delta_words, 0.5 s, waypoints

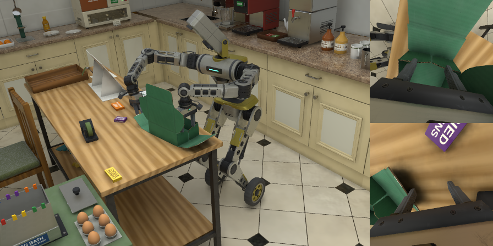R -353 947 1977, 18 97 -19, -53 25 81, 79. L -59 895 1657, 0 100 0, -72 0 -69, 70. Base. Camera 1781, -4 46 88, 100 8 0

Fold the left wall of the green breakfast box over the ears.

R right 34 up 51 near 40 tipnear 2 ccw 2 tipright 1 open 1 L left 1 down 13 tipaway 1 close 1 B500500500
